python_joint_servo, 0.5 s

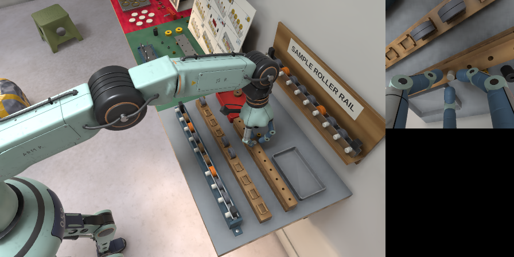R joints 0 67 32 -11 74 -25, 686 -43 73, 0 -19 -98, 88 47 -9, 24, tips 0 -20 146, 17 10 146, -17 10 146. Torso joints 272. Base. Camera 363 -402 778, 19 55 -81, 92 -39 -5
arm.servo_j([-0.006, 1.161, 0.552, -0.199, 1.298, -0.433])
arm.gripper.move(0.024)
arm.move_thumb(0.000, -0.020, 0.146)
arm.move_index(0.017, 0.010, 0.146)
arm.move_middle(-0.017, 0.010, 0.146)
torso.move(0.272)
base.move(0.000, 0.000, 0.000)

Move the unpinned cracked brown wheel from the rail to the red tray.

arm.servo_j([-0.024, 0.916, 0.972, -0.273, 1.116, -0.097])
arm.move_index(0.016, 0.010, 0.146)
arm.move_middle(-0.016, 0.009, 0.146)
